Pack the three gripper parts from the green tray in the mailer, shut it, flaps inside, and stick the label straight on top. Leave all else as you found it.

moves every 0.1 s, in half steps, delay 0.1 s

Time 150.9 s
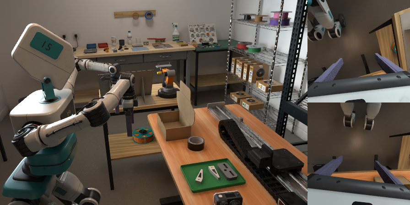C523 R464663548500600500499500600128e440606478 L436674640500600500499500600128e367605668

hold
R500496500 L500496500
R500488500e500488500 L500488500e500488500
R500476500e500476500 L500478500e500476500
R500466500e500466500 L500466500e500466500
R500458500e500460500 L500458500e500460500
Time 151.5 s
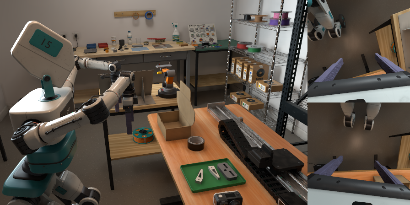C523 R464659548500600500499500600128e440604478 L437670640500600500499500600128e367602668

R500448500e498454500 L500448500e500454498
R500454500e498456500 L500452500e500456498
R500460500e500462500 L500460500e500460500
R500462500e500462500 L500462500e500462500
R500464500e500462500 L500464500e500462500
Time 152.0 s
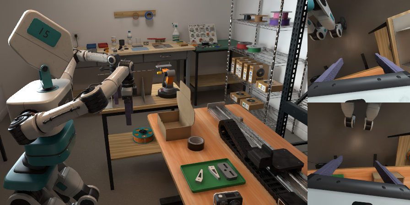C523 R464646548500600500499500600128e440592478 L436657640500600500499500600128e366591668

R500462500e500462500 L500462500e500462500
R500464500e500462500 L500462500e500462500
R500462500e500462500 L500460500e500462500
R500462500e500462500 L500462500e500462500
R500462500e500462500 L500462500e500462500
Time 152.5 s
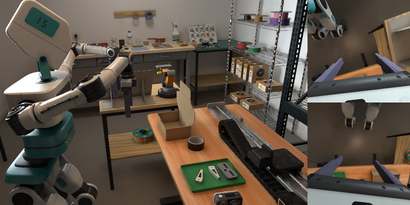C523 R464635548500600500499500600128e440581478 L436647640500600500499500600128e366580668

R500462500e500462500 L500462500e500462500
R500462500e500462500 L500462500e500462500
R500464500e500464500 L500464500e500464500
R500468500e500466500 L500468500e500466502
R500464500e500464500 L500464500e500464500
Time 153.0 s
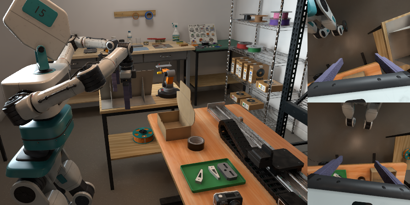C523 R464625548500600500499500600128e440571478 L436636640500600500499500600128e366569668

R502464500e500464500 L500464500e500464500
R500468500e502466500 L500468500e500464502
R500476500e504468497 L500478500e502468502
R500486500e502480498 L500488500
hold
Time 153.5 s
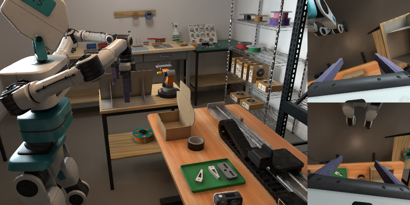C523 R464617548500600500499500600128e440561478 L436628640500600500499500600128e366560668

R500500500
hold
hold
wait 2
L504500501500498498500
L510502501499498496500
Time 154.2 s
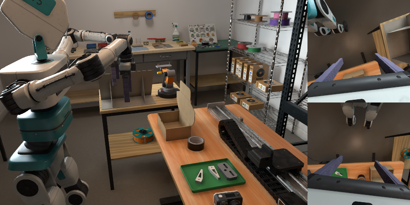C523 R464617548500600500499500600128e440560478 L437628640500600500499500600128e366559668

L514504500497496492500
L522506501496494488500
L529508502496492486500
L534508501494492485500
L542508498491490481500
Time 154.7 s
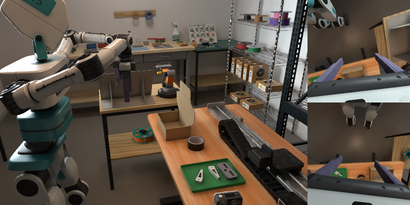C523 R464617548500600500499500600128e440560478 L442630641510599497493504600128e366562669

L548508498491488477500
L554506497490488473500
L561502492490490471500
L567500487488490469500e499538508
L573496484486490468500e503548510
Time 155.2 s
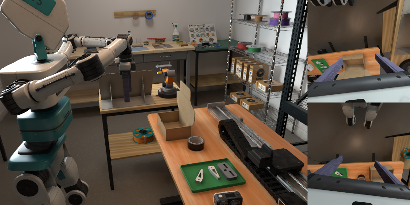C523 R464617548500600500499500600128e440560478 L457631639534594490485516598128e364570671

L578488478483490466500e509542507
L583482469481492464500e511540507
L585474458479494462500e517544506
L586462448479496460500e521540503
L582452437478500459500
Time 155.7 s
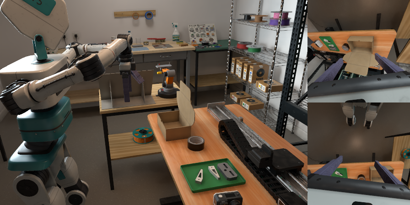C523 R464617548500600500499500600128e440560478 L480626631563574478487538592128e367583674

L579440427476504457500e531536502
Re500496500 L569424424472504457500e530524498
L551410431468500458500e520510499
L529396448462498461500e500496502
L506398473457496467500e478482503
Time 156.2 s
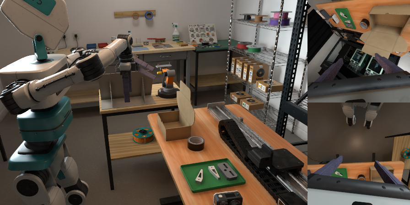C523 R464617548500600500499500600128e440560478 L498606611585537462508562578128e375591673

L490402499454496472500e460474503
Re502504500 L476412519451498478500e450480503
L471422536449502483500e444488501
Re500500500 L460412550439504480500e433498499
Re500500498 L449422555439508482500e433510497
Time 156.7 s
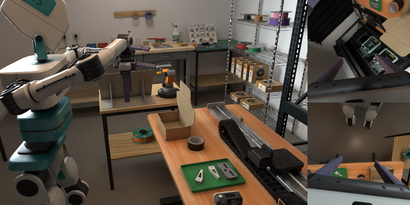C523 R464617548500600500499500600128e440561478 L494582614590500456522586546128e366587674

L441444542446514487500e443516496
Re500502502 L438456535446520489500e446526491
L429458526450526489500e452534488
L419462499465536482500e468536490
L413476455494544471500e491536495
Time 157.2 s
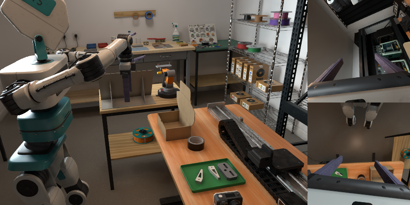C523 R464617548500600500499500600128e440561478 L475568624579465450537593493128e349592672

L416496414527546460500e516524502
L423524395551542457500e539502507
L431550394563540457500e548490510
L437570406567540459500e552490509
L445584423567538461500e556480509
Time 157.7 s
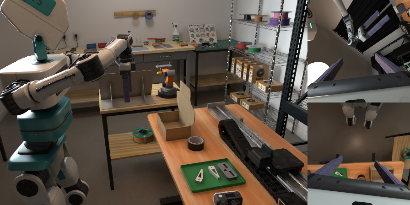C523 R464617548500600500499500600128e440561478 L454573600537470412566575502128e353597672

L456596443568536463500e555476505
L467602464568534467500
L476600487569532471500
L485600508565530473500
L495594525563528475500
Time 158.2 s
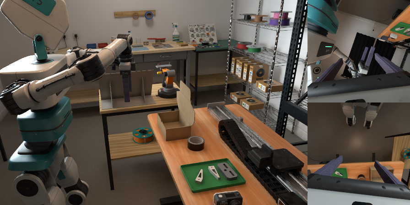C523 R464617548500600500499500600128e440561478 L444600590504526403589543515128e367590674

L501584540564526479500
L509574555560524482500e537466493
L515562565558520482500e531466494
L517548570556518484500e529466492
L520538574553516489500
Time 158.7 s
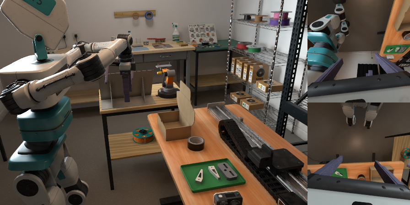C523 R464617548500600500499500600128e440560478 L446621604494574433598517510128e378582673

L522526576549512491500
L522514574545510492500
L523504570541508492500
L521498564537508493500
L518494558533506494500e511476492
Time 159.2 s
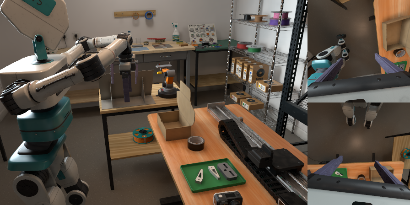C523 R464617548500600500499500600128e440561478 L452625624496596471600505504128e385575670

L517490552529504494500e511472490
L514490545526502497500e511480492
L511490537522502497500
L510490529516502498500
L507492521512500498500
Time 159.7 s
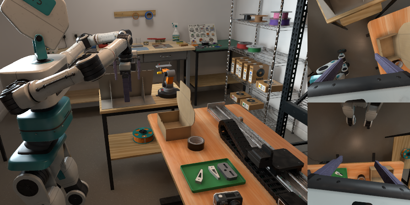C523 R464617548500600500499500600128e440560478 L456623637499600496600501501128e388569668

L504496512508500499500
L501498504
hold
L500500500
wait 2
B504500505
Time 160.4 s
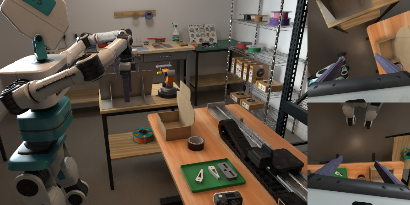C523 R464617548500600500499500600128e440561478 L456622639500600500600500501128e388568668

B513500516
B526501530
B537502544
R504502503 L503504504 B546502555
B553503564
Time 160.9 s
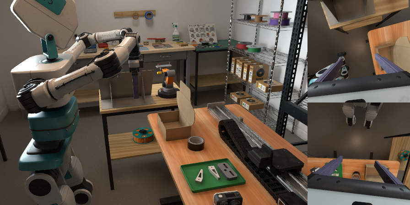C523 R475617561500600500488500599128e455561486 L457622650500600500599500512128e387568671

L498500502 B558503569
B559504571
R500502502 B558504570
B555504566
B549503560
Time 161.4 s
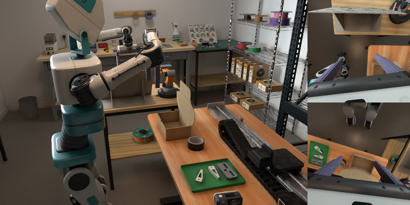C523 R496617596500600500462500593128e496561518 L455622678500600500593500538128e381569679

B541502550
L500498498 B531501538
B520501524
R499498496 B508500511
L500498498
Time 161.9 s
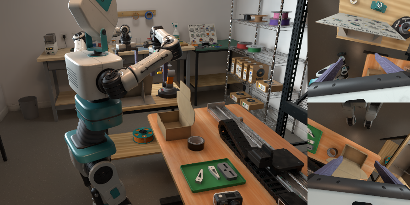C523 R503617619500600500449500586128e517561545 L450622694500600500586500551128e377569684

hold
hold
hold
hold
hold
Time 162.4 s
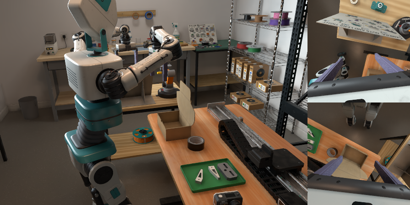C523 R503617618500600500449500586128e517561545 L450622693500600500586500551128e377568683

R512502482500508500460
R527506462500516498460
R544512440500526498460
R555516426497532496460
R558522420497536496460
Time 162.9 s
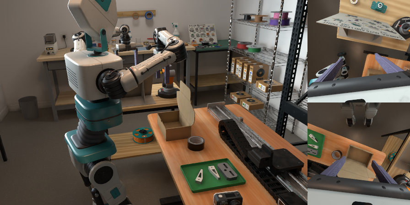C523 R510619608501600500463501593094e522561537 L450622693500600500586500551128e377568684

R558526420497536496473
R558532422497536496500
R556536422497536496500e516510425
R556540422498536498500
R554540424498536498500
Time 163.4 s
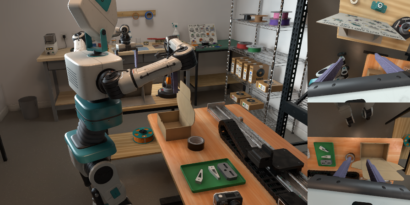C523 R526627586505600497497503600061e529564515 L450622693500600500586500551128e377568684

R555544426496536497500
R553546426497536496500
R553550426497536496500
R553550426497536496500
R553552428497536494500e495520446
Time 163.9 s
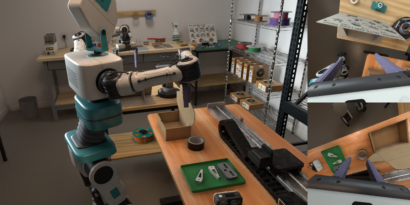C523 R541640565506600494532504595061e531571496 L450622693500600500586500551128e377568684

R551554431497534494500e491516449
R551554431497534496500
R551554431497536496500
R551554431497536496500
R551556431499536496500
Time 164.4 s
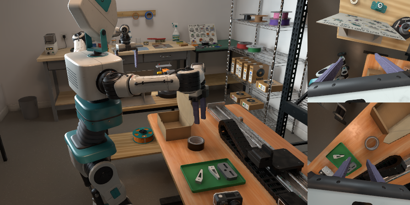C523 R555656545506599490562504578061e529578483 L450622693500600500586500551128e377569683

R551556431499536494500
R549556431497536494500
R549556431497536496500
R549558431499536496500
R551558431499536494500e497518490
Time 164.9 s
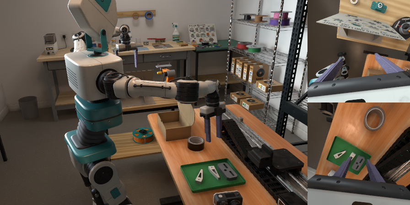C523 R569671526505599486585503552061e527585475 L450622693500600500586500551128e377569683

R550554433497534494500e500514498
R543546444497530496500
R534536455499524496500
R521520473499514496500
R509508489
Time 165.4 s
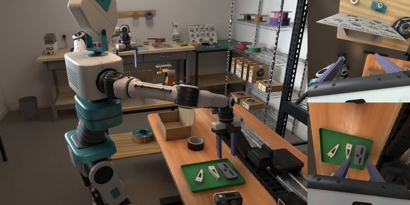C523 R581684510504599483597500526061e526590474 L450622693500600500586500551128e377568684

hold
R500500500500500500500
hold
hold
R500518500500500500503
R502540498
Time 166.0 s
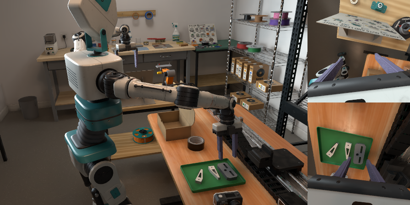C523 R581685510504598483597500525061e526590474 L450622693500600500586500551128e377568684

R502558498500498500500
R501566496
R502558498
R500542500
R500528500
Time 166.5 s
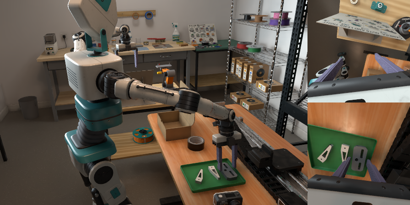C523 R581700509504598483597500526064e528597478 L450622693500600500586500551128e377568684

R500516500
R500508500
hold
hold
R500498500500500500460
R500498500500500500460
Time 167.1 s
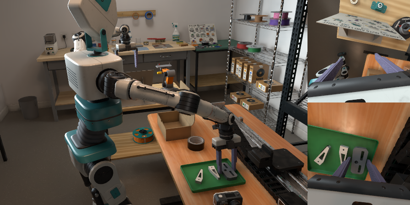C523 R581704509504598483597500526064e528599480 L450622693500600500586500551128e377568684

R500500500500500500460
hold
R500500500500500500460
R500500500500500500490
R500500500500500500490
R500500500500500500490
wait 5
R497480504500498500500
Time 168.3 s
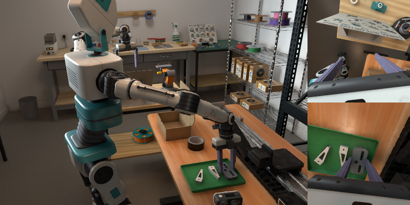C523 R581704509504598483597500526053e528599480 L450622693500600500586500551128e377568684

R489456510500494500500
R478432517500488500500
R467420529500480500500e490458469
R455424542500474502500e491458475
R444436552498470502500
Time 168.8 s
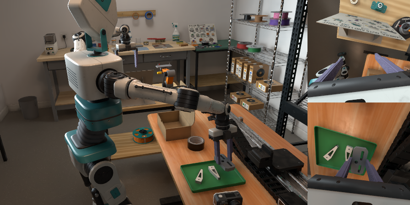C523 R577690513507598484594499535053e526592474 L450622693500600500586500551128e377568684

R439450561498468502500
R437460569500466502500
R435470575500466502500
R436476579500468502500
R438482581500468500500
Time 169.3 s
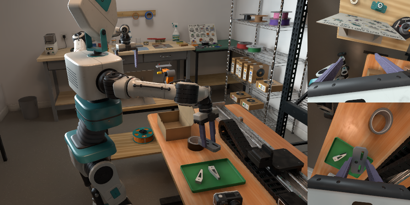C523 R560677531511598486578500562053e526586474 L450622693500600500586500551128e377568684

R441486585500466500500e519486550
R443492586500466502500
R445494588500466502500
R448498592500468502500
R452500593500468500500
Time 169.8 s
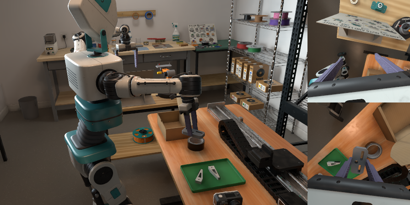C523 R544673554515598490554500584053e531584489 L450622693500600500586500551128e377569683

R456500595502466500500
R458502596502466500500
R462504596502466500500e498502589
R467504599502466500500e492502590
R471506601502466500500e487506584
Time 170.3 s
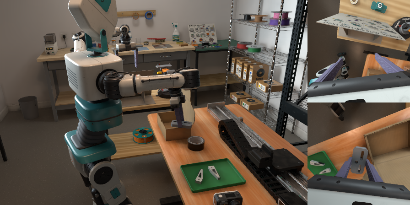C523 R532674581517598495525501597053e533585513 L450621693500600500586500551128e377568683

R473508600500466500500
R480506604502466500500
R483506603502468500500
R488506605502470500500
R492508604502476500500
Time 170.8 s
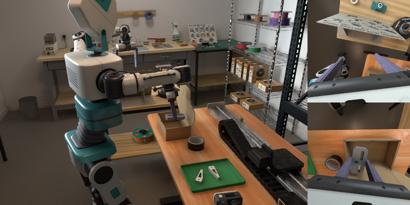C523 R525676609517599500493501600053e527588538 L450622693500600500586500551128e377568684

R496508593502486500500
R501506581502494498500
R503502550
R503500522
R505500505502500500500
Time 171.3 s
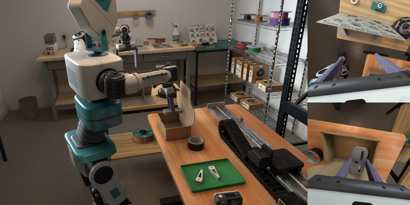C523 R524677632517599502480501598053e515593557 L450622693500600500586500551128e377568684

hold
hold
hold
R500516498
R500536498
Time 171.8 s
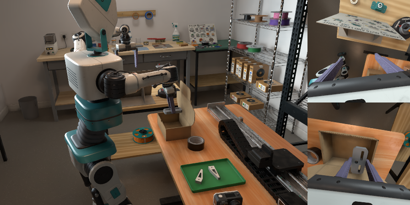C523 R524678633517599503480500598053e515594557 L450622693500600500586500551128e377568684

R500560500
R500576502
R500578500
R500568500
R500552500
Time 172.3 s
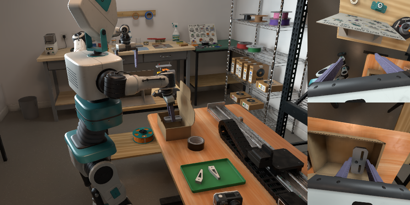C523 R524694632517599503481501598053e511603559 L450622693500600500586500551128e377568684

R500536500
R500522500
R500512500502500500510
hold
hold
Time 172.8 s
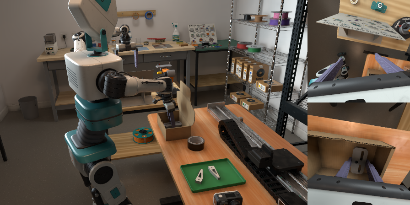C523 R524704633517598504480500598053e508609560 L450622693500600500586500551128e377568684

hold
hold
hold
R500478500
R500450500
R501424492
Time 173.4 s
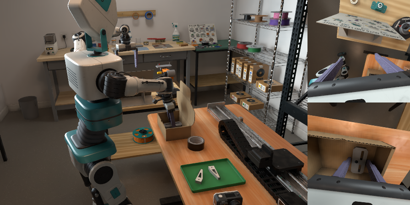C523 R524702632517598504480500598063e509608560 L450622693500600500586500551128e377568684

R500410482
R501412460498502500500
R502422439498506500500
R504440423498518502500
R506458412498528502483
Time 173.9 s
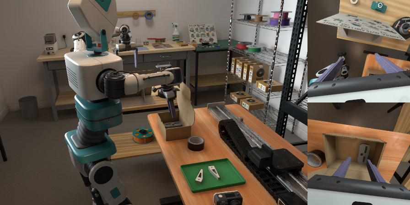C523 R525679624518598504482500598063e521593550 L450622693500600500586500551128e377568684

R508474406498534502500
R508482406498536502500
R510488406498538500500
R512494408498538500500
R516498409498538502500e517488429
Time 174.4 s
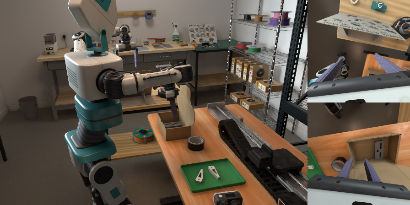C523 R527672599518598498513499599046e530585529 L450622693500600500586500551128e377568684

R518502407498538502500e513486428
R518502409498538500500e509492428
R520504411498538500500
R525506412498536500500
R527508412498536500500
